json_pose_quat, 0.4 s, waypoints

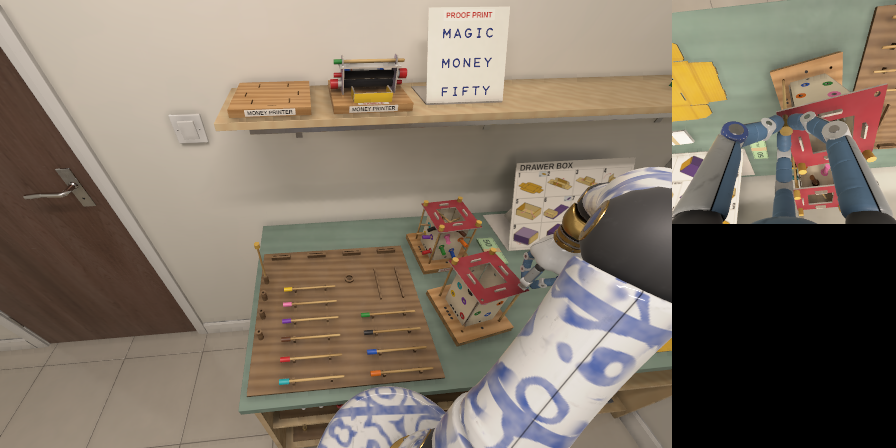R 411 -317 1002, 7 2 -100, 52 85 6, 8, tips 0 -9 145, 11 7 145, -12 7 146. Base. Head -2 43. Camera 23 149 1564, 73 -2 -68, -3 -100 0
{"arm": {"position": [0.411, -0.317, 1.002], "rotation": [0.032, 0.269, 0.962, 0.020], "gripper": 0.008, "thumb": [0.000, -0.009, 0.145], "index": [0.011, 0.007, 0.145], "middle": [-0.012, 0.007, 0.146]}, "base": [0.000, 0.000, 0.000], "head": [-0.028, 0.752]}

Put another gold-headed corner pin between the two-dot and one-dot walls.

{"arm": {"position": [0.411, -0.317, 0.995], "gripper": 0.005, "thumb": [0.000, 0.007, 0.136], "index": [-0.012, -0.003, 0.130], "middle": [0.012, -0.005, 0.129]}}
